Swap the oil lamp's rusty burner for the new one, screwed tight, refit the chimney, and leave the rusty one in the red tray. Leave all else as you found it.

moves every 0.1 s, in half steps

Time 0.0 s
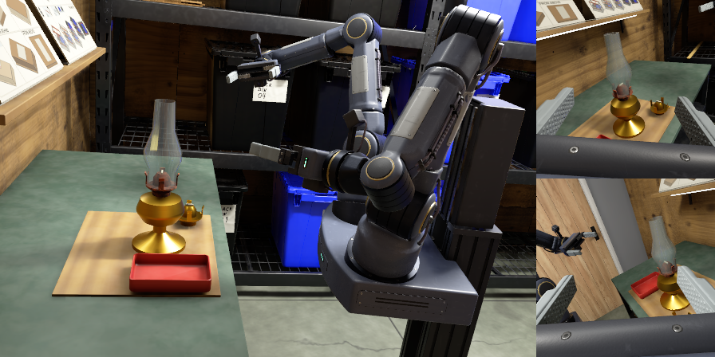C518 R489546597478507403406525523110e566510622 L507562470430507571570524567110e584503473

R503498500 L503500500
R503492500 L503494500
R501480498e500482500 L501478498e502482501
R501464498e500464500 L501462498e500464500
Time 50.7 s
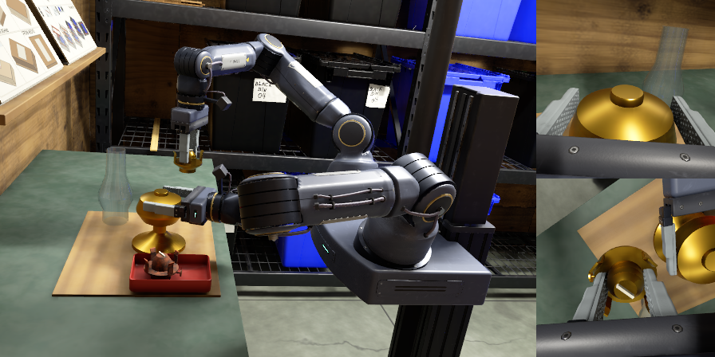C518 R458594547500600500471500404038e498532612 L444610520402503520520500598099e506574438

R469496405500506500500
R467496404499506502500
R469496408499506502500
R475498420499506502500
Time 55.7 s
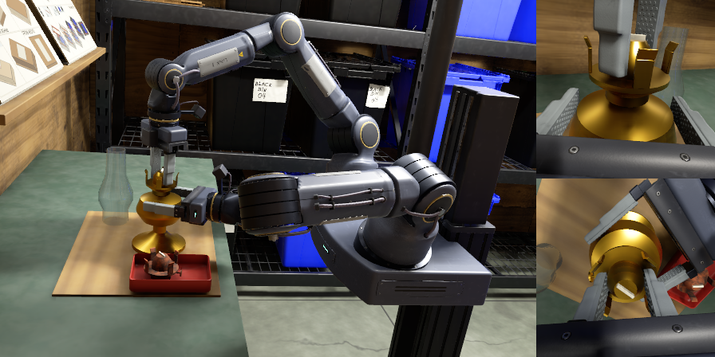C518 R448599519500600500571500429038e507515564 L444610520402503520520500598099e506574438

R501504498499500502540
R501502498499500502540
R502498501500500500529
hold
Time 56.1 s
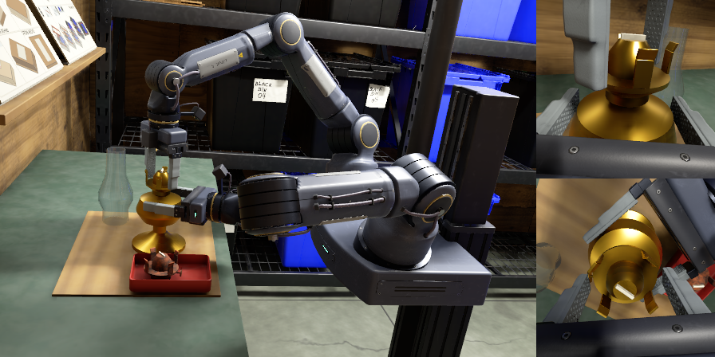C518 R447600518500600500571500429078e507515563 L444610520402503520520500598099e506574438

hold
hold
hold
R504498501500492500500
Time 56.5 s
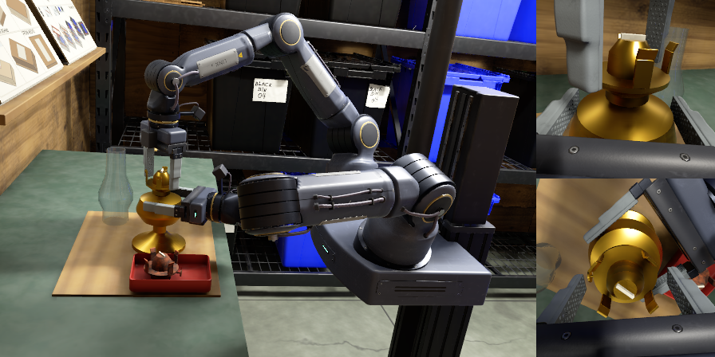C518 R447600518500600500571500429088e506515563 L444610520402503520520500598099e506574438

R504496501500454500500e486506520
R502496501500414500500e473516540
R500496503500394500500e464526551
R502496501499386502500
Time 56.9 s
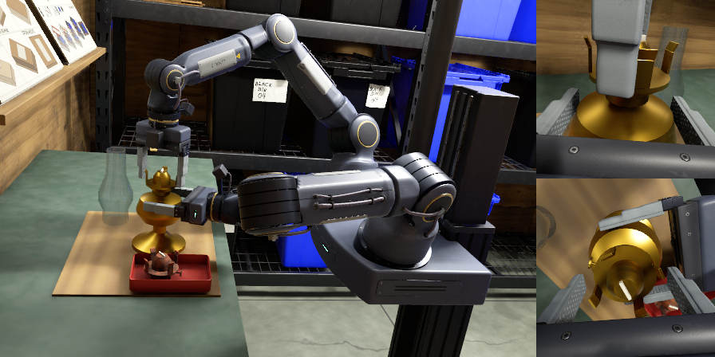C518 R448599518500600500593500464088e502518570 L444610520402503520520500598099e506574438

R502494501499386502500e476524532
R503494500500388500500
R502496501500388500500
R503496500500386500500
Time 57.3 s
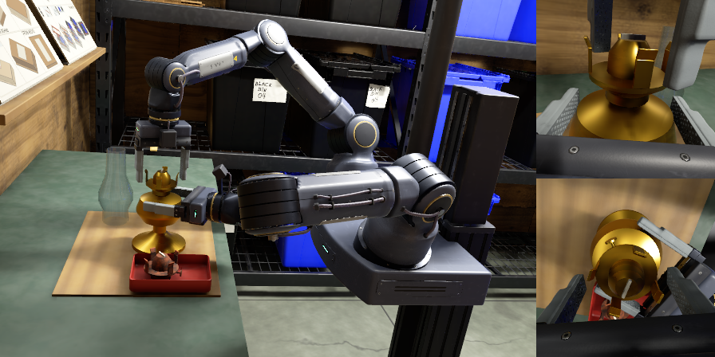C518 R448598518500600500584500554088e498522576 L444610520402503520520500598099e506574438

R503498503500386500500
R502498501500388500500
R502500501500386500500
R503500500500388500500
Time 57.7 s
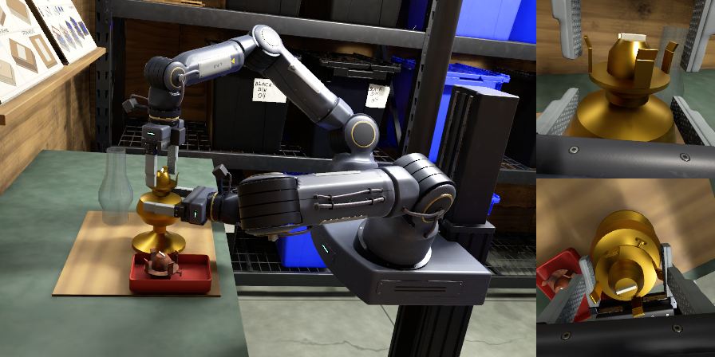C518 R448598519500600500527500596088e495525579 L444610520402503520520500598099e506574438

R503500500500388500500
R502498501500388500500
R502498501500386500500
R503500503500390500500
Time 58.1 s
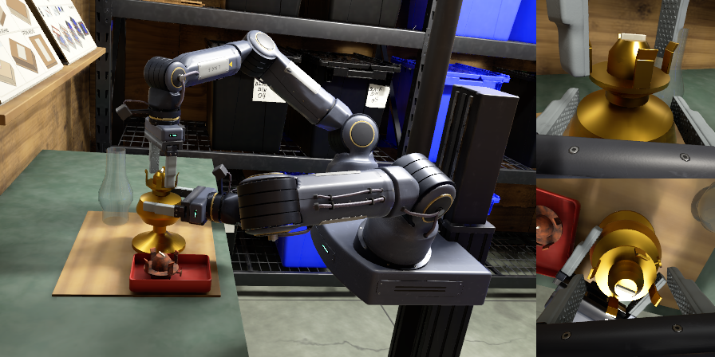C518 R448598519500600500440500580088e493529582 L444610520402503520520500598099e506574438

R503500500499386502500
R503498500500388500500
R503498500500386500500e493510502
R502500501500386500500
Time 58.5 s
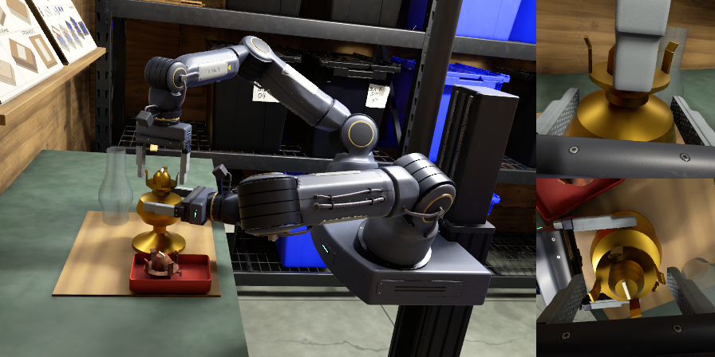C518 R448598518500600500400500509088e491532584 L444610520402503520520500598099e506574438

R502498501500386500500
R502500501500388500500
R503500500500386500500
R502500501500386500500
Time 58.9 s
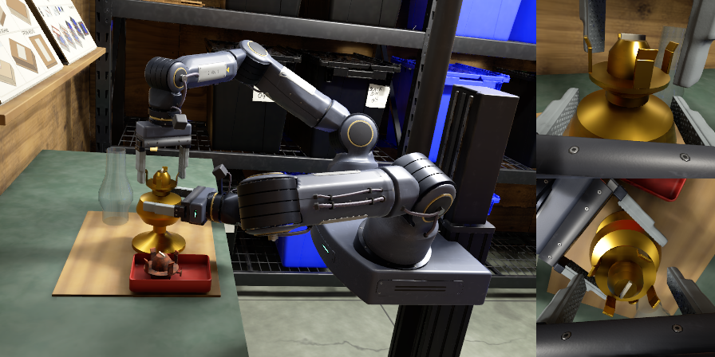C518 R448598519500600500426500433088e489536585 L444610520402503520520500598099e506574438

R502498501500386500500
R503500500500388500500
R504502501500386500500
R503500503500386500460
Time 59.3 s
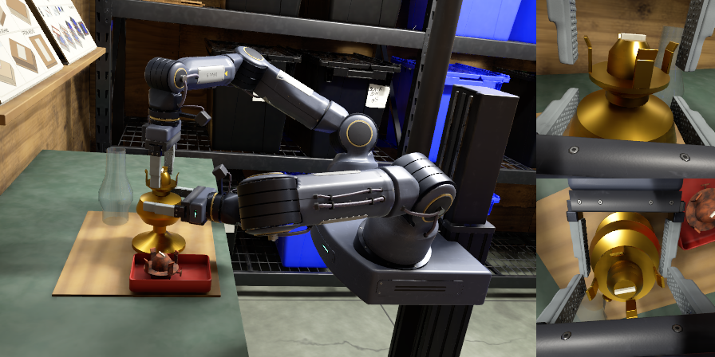C518 R448598519500600500489500401088e487540587 L444610520402503520520500598099e506574438

R502500501500388500460
R502500501502396501460
R503500500502432501500
R503500500500474500464
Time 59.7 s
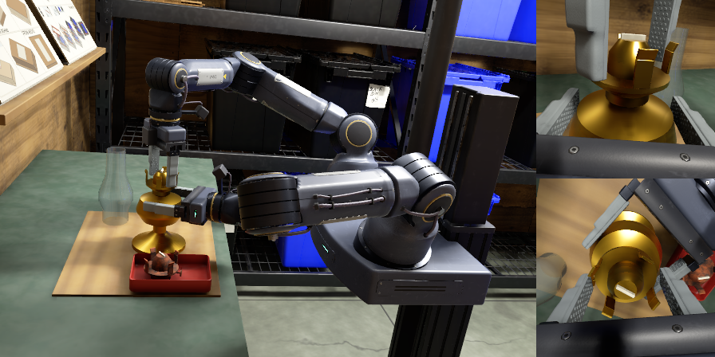C518 R448599519500600500564500423065e486543587 L444610520402503520520500598099e506574438

hold
R502498501500500500460
R502498501500500500460
R503498500500500500490
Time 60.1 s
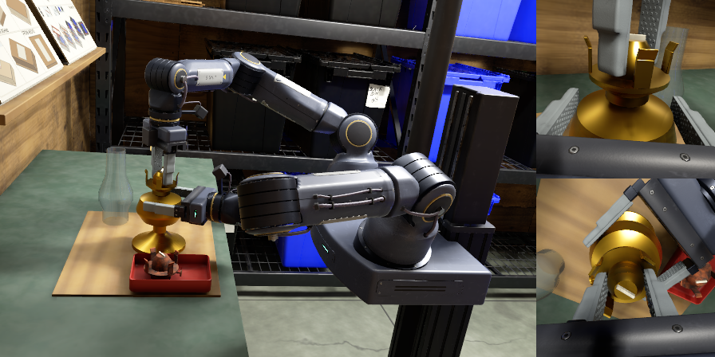C518 R448599519500600500565500424038e486543587 L444610520402503520520500598099e506574438

R503498500500502500490
R503498500500508500490
R503498500500546500500
R503498500500586500500
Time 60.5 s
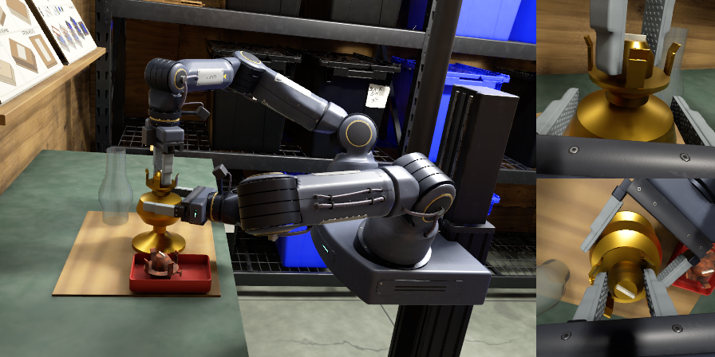C518 R448599519500600500554500416038e486542587 L444610520402503520520500598099e506574438

R503498500500608500500
R503498500500612500500
R503498500500612500500
R502498501500612500500
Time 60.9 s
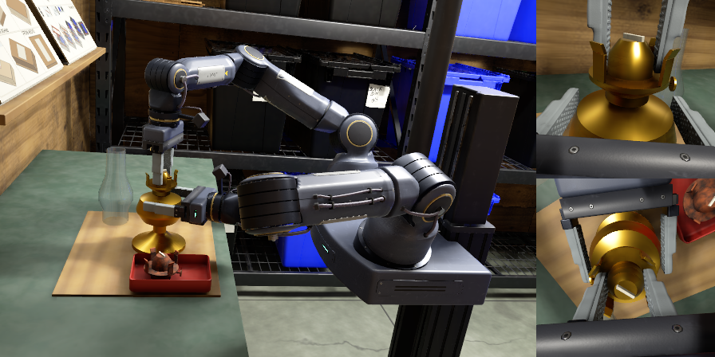C518 R448599519500600500477500403038e488539586 L444610520402503520520500598099e506574438

R502498501500612500500
R502498501500614500500
R502498501500612500500
R502498501500614500500
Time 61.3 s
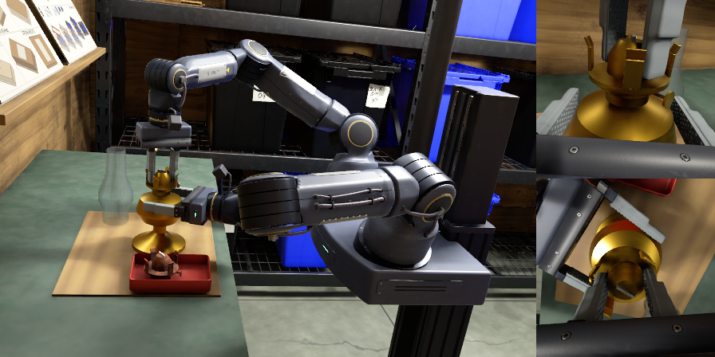C518 R448599519500600500408500460038e489535585 L444610520402503520520500598099e506574438

R503498503500614500500
R503498503500612500500
R503498503500614500500
R503498503501614498500
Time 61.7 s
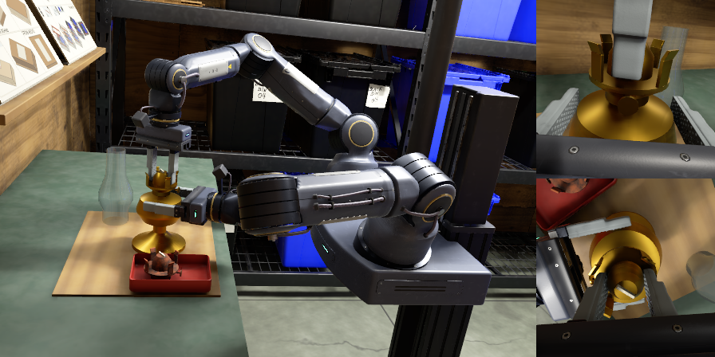C518 R448599519500600499408500540038e492531583 L444610520402503520520500598099e506574438

R504498501501614498500
R504498501501614498500
R504498501500612500500
R504498501500612500500
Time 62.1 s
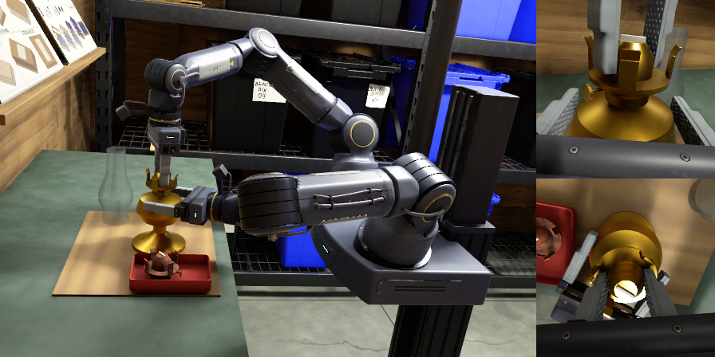C518 R448599519500600500459500591038e494527581 L444610520402503520520500598099e506574438

R504498501500612500500
R504498501500614500500
R504498501500614500500
R506498499500614500500
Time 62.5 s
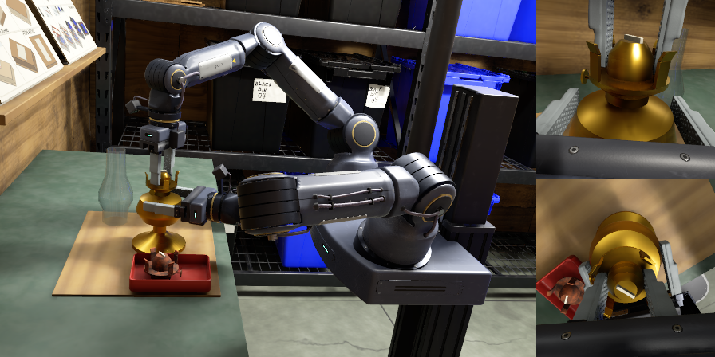C518 R448599519500600500548500588038e497523578 L444610520402503520520500598099e506574438

R506498499498614499500
R506498499498612499500
R504498498500612500500
R504498498500612500500e504496488
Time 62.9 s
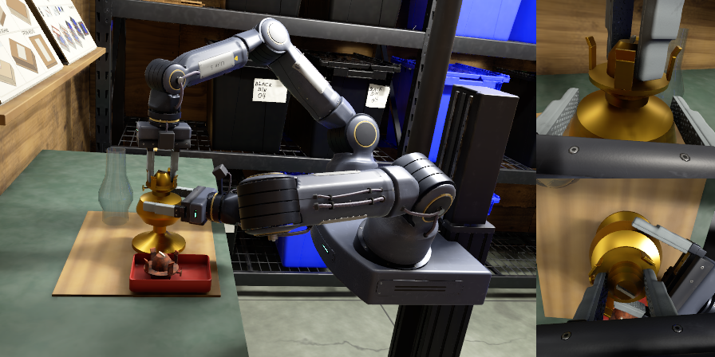C518 R448599519500600500597500524038e499520575 L444610520402503520520500598099e506574438

R504498498500612500500
R503498500500608500500
R503498500500586500500
R503498500500558500500
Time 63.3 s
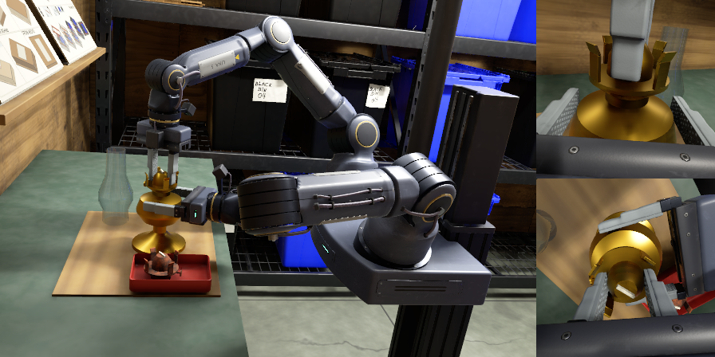C518 R448599519500600500590500457038e501519572 L444610520402503520520500598099e506574438

R503498500499544502500
R503498500500540500500e512490482
R503498500500540500500e527480455
R503498500500530500500e529480452
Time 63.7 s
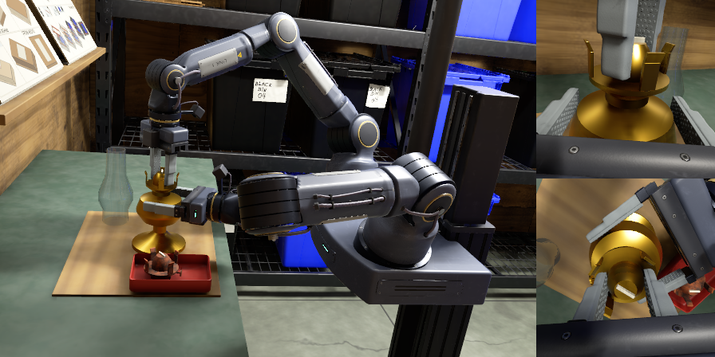C518 R448599519500600500573500432038e504516567 L444610520402503520520500598099e506574438

R503498500500514500500
hold
hold
R503496500500500500540
R503496500500500500540
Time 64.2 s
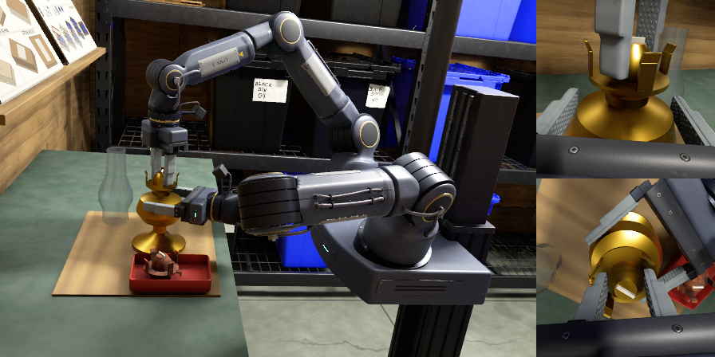C518 R448599519500600500571500430038e507515564 L444610520402503520520500598099e506574438

R503496500500500500540
R502498501500500500540
R502500501500500500528
hold
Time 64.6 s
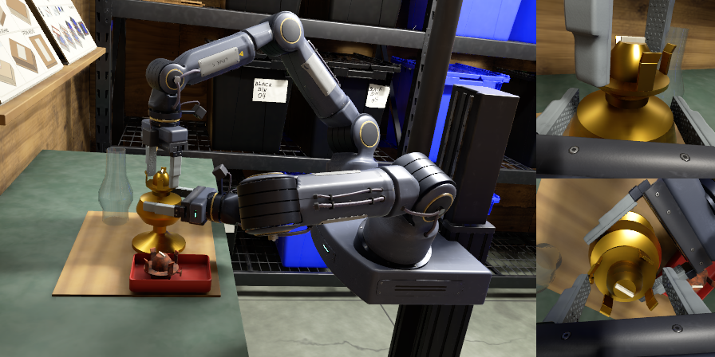C518 R448599519500600500571500429078e507514564 L444610520402503520520500598099e506574438

hold
hold
R502498501500490500500
R502498501500450500500
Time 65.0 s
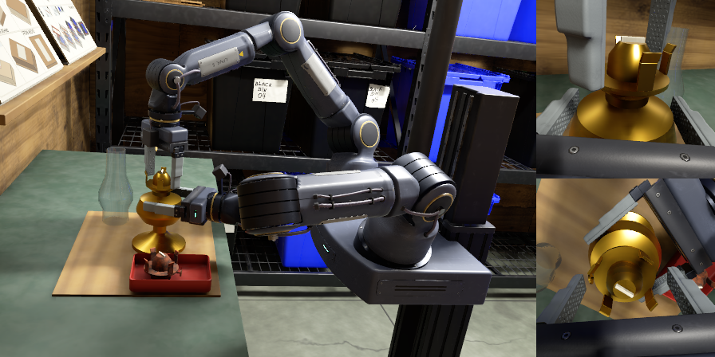C518 R448599519500600500571500430088e506515564 L444610520402503520520500598099e506574438

R502498501500410500500e473520537
R502498501500390500500e464528551
R500498503499388502500e465530546
R502496501500388500500
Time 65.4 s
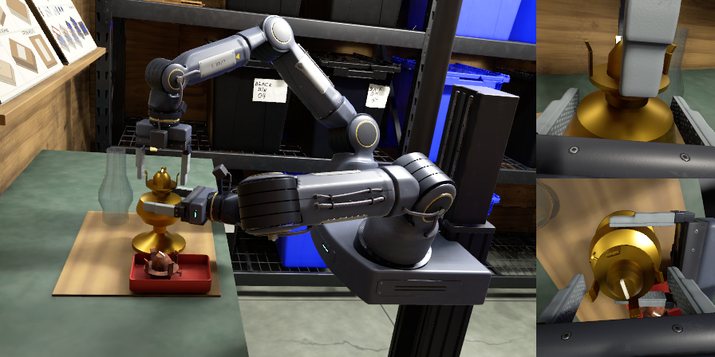C518 R448599519500600500600500497088e501519573 L444610520402503520520500598099e506574438

R502496501500388500500
R503498500500386500500
R503500500500386500500
R502498501500388500500
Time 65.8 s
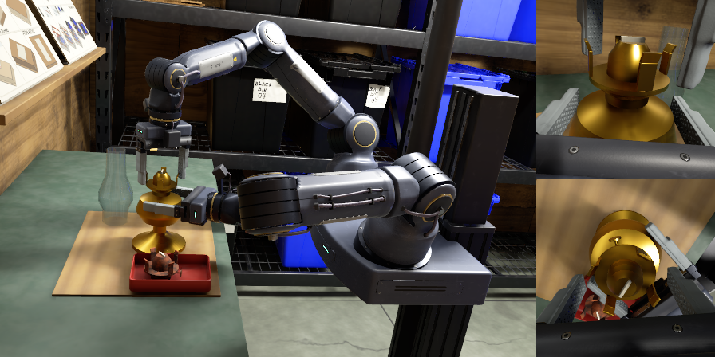C518 R448599519500600500577500564088e497523577 L444610520402503520520500598099e506574438

R502498501500388500500
R502498501500390500500
R503500500500388500500
R503500500500388500500
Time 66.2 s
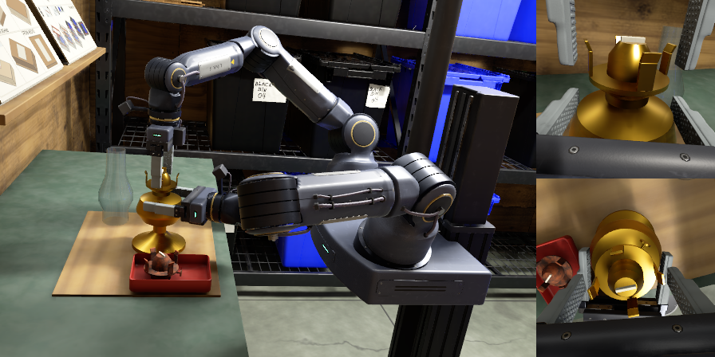C518 R448598519500600500495500600088e495526580 L444610520402503520520500598099e506574438

R502500501500388500500
R502498501500388500500
R502498501500386500500
R503498500500388500500
